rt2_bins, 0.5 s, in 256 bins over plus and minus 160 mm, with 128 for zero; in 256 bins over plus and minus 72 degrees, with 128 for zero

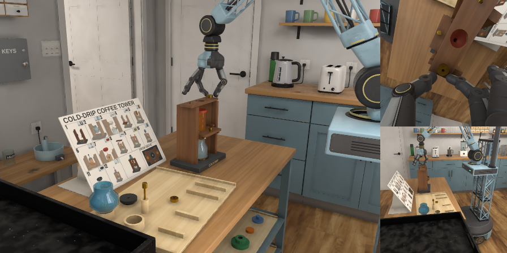R 690 -84 1096, 1 -1 -100, 96 29 1, 19, tips 0 -27 177, 30 106 171, 0 15 176, -30 106 170. Camera 105 1268 1358, 43 -86 -28, -89 -45 1

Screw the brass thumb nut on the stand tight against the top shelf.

0 127 128 128 128 128 128 255 128 129 128 128 128 128 128 127 128 128 128 128
